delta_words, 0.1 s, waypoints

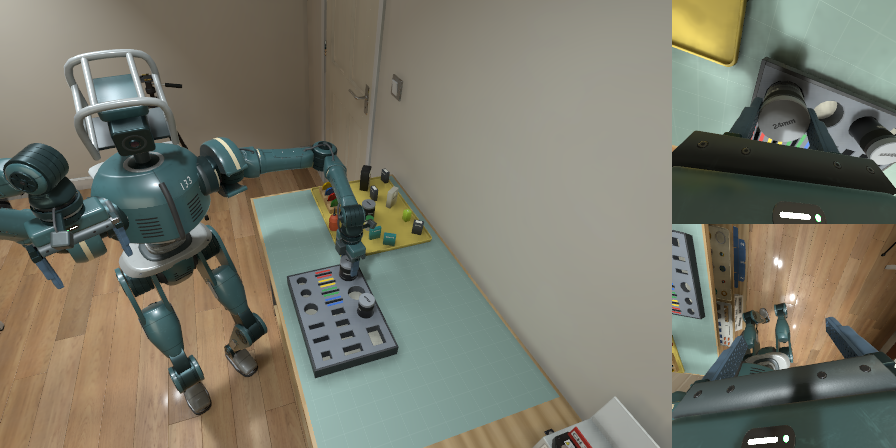R -437 530 477, 0 100 0, -73 0 -68, 110. L 63 905 828, -1 100 0, 43 0 -90, 59. Base. Camera 984, 2 66 75, 100 -2 0

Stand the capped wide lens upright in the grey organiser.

R right 0 L down 19 tipaway 0 close 8 B500500500
